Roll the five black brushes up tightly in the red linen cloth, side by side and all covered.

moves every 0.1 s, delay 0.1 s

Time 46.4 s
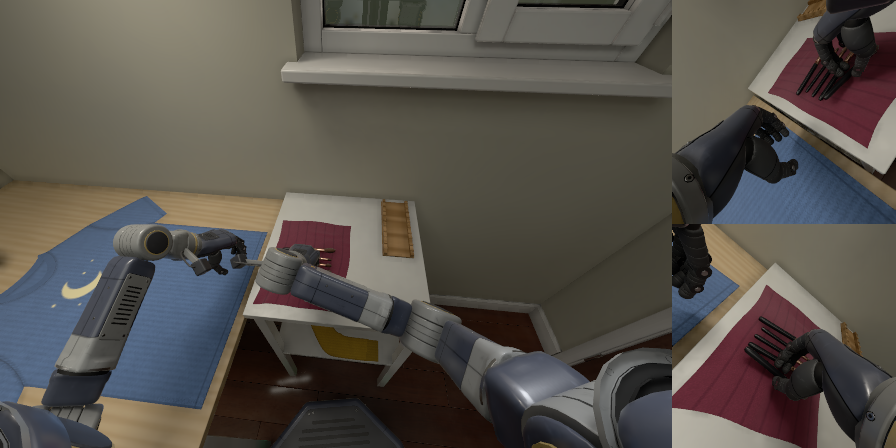C549 R476645335500600500514500599013t515530625i524558626m507558626r490543556l478542550e545618288 L433640340500600500446500416039t515480624i521426625m504426625r488425622l472424609e400615247

R519498515500484500500t500488500i500515500m500516500r500498506l501498505 L536503528500512500500
R520499516500484500500t500492500i500512500r500499504l500498504 L536503528501512500500
R519499515500484500500r500497504l501499506 L535503528501512500500
R519498515501484500500r500498504 L534502527501512500500
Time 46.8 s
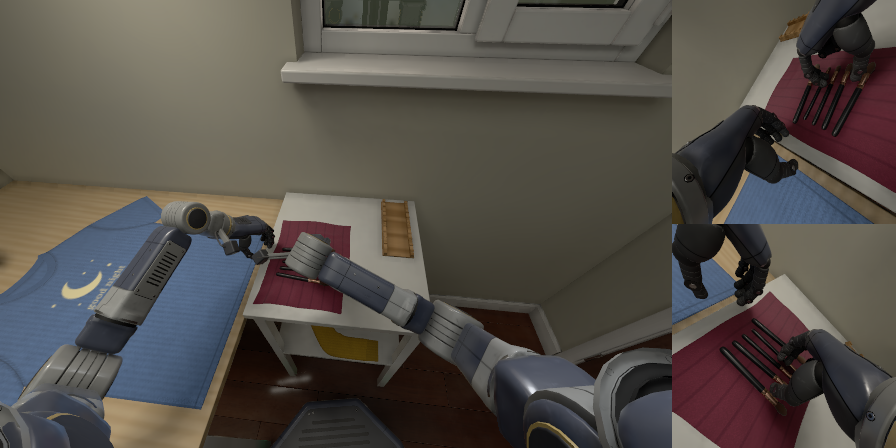C549 R484644341500600500491500600038t515520625i524573626m507573626r490542560l478540555e554619287 L448642353500600499430500428039t515480624i521426625m504426625r488425622l472424609e400609264

R519498515501484500500l501500504 L529505523501510500500
R519498516500483501500l500500502 L522509516501507500500
R519499516500483500500r500500502 L512508508501504500500
R519498515500484500500 L504503502
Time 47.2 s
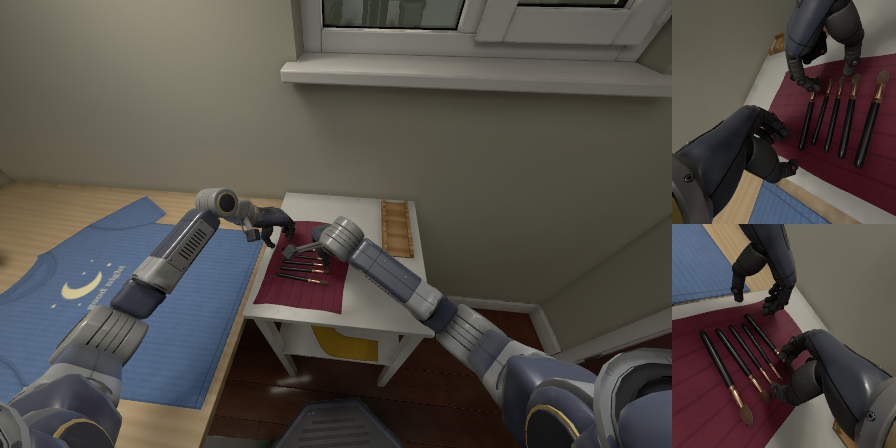C549 R491643348500600500469500595039t515520625i524574625m507574626r490540564l479539559e563619285 L459644362500600500422500438039t515480624i521426625m504426625r488425622l472424609e406604278

R518498515500484500500e517492505
R518499515500484500500r500501501
R516502512500487500500
R512507509500491500500
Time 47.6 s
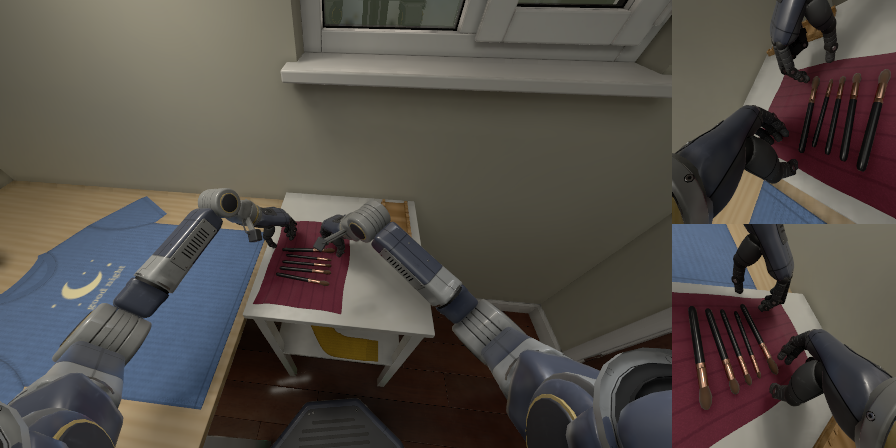C549 R500643356500600500445500583039t515520625i524574625m507574626r490540566l478539559e570617286 L460645363500600500421500439039t515480624i521426625m504426625r488425622l472424609e407604279

R507506505500494500500
hold
hold
hold
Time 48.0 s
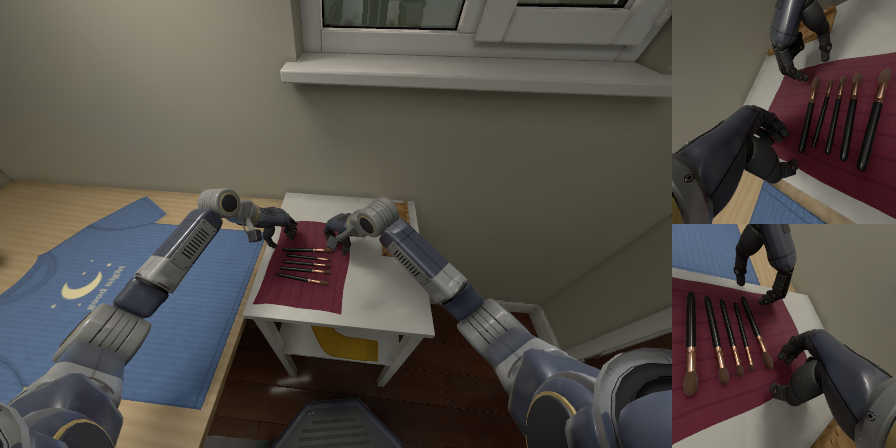C549 R502645358500600500439500579039t515520625i524574625m507574626r490540566l479539559e572616286 L459645363500600500421500439039t515480624i521426625m504426625r488425622l472424609e407605279

hold
R500500499
hold
R500500499
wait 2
R500507500 L500507501
R501514499 L500513502
